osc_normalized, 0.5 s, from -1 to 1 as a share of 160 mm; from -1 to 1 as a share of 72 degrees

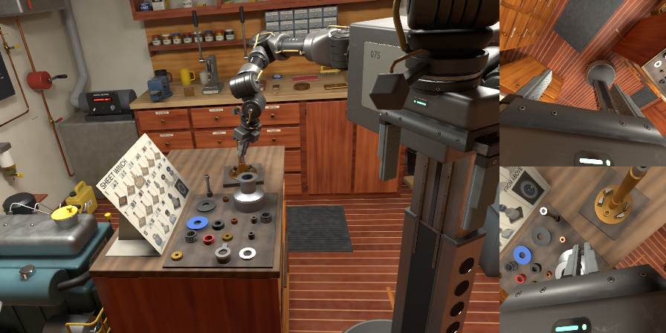R 339 -532 189, 18 -33 -93, -88 -48 0, 9. L 466 428 543, 0 0 -100, 0 -100 0, 110. Base. Camera 772 694 771, -31 -84 -44, -92 39 -9

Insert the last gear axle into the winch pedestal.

[-0.168, -0.580, -0.373, 0.006, -0.001, -0.458, 1.00, 0.000, 0.000, 0.000, 0.000, 0.000, 0.000, -1.00, 0.000, 0.000, 0.000]
